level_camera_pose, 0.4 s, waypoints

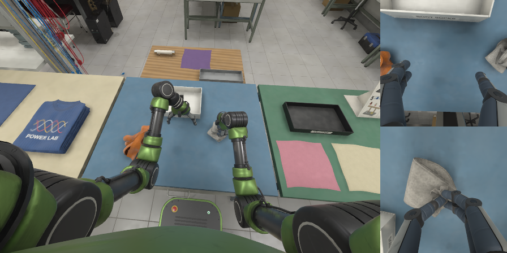R 170 748 420, -1 100 0, 30 0 -95, 0, tips 0 -5 145, 12 5 146, -12 5 147. L -45 679 445, 0 100 0, 99 0 -13, 126, tips 0 72 145, 12 -71 147, -12 -71 146. Base. Camera 1601, 0 85 52, 100 0 0
R543687355499600500530500405000t500500500i500500500m500500500 L489670361500600500599500487126t500500500i500500500m500500500 B500500500

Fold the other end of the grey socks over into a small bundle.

R543688355t500500496i500503497m500502497 L489670361500600499599500487126t500499500
